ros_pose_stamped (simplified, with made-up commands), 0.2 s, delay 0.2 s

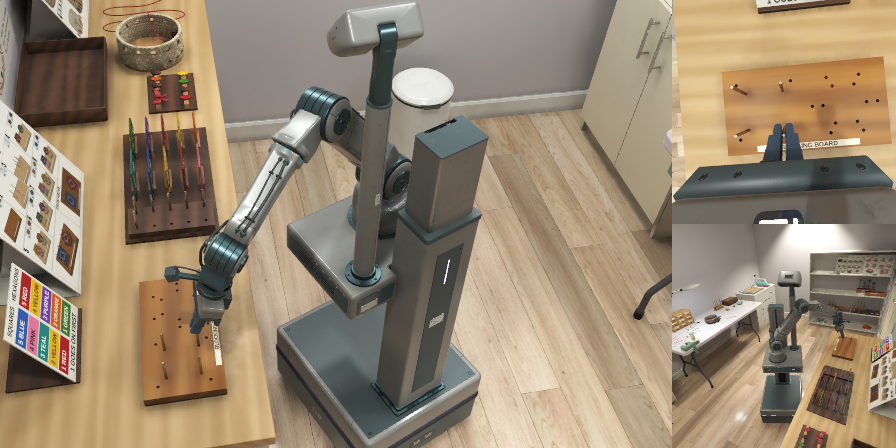R -83 597 95, 14 31 -94, 92 -40 0, 4. Base. Camera -1066 977 1458, 56 -42 -71, -56 -82 4
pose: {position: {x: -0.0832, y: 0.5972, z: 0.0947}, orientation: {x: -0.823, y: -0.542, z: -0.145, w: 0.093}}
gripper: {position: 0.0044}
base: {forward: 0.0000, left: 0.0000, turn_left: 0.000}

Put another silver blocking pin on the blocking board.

pose: {position: {x: -0.0830, y: 0.5969, z: 0.0727}, orientation: {x: -0.823, y: -0.542, z: -0.145, w: 0.094}}
gripper: {position: 0.0004}
base: {forward: 0.0001, left: 0.0000, turn_left: 0.000}
